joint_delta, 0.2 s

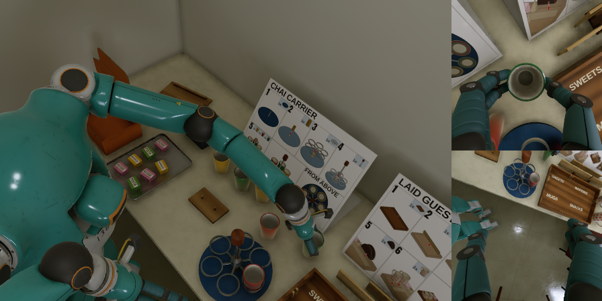R joints 1 121 34 141 -63 57 -96, 306 -206 1109, 33 26 -91, 90 -38 22, 126, tips 0 -75 146, 12 74 147, -12 74 147. L joints 79 22 -69 48 -123 66 -33, 669 99 819, 39 6 -92, 18 -98 1, 48, tips 0 33 145, 12 -33 147, -12 -32 146. Torso joints 482. Base. Camera 476 -507 1894, -6 64 -76, 99 11 1

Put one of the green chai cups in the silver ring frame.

R499500500500500499500500 L510515501542502526522485t500488497i500510498m500509498 B500500500
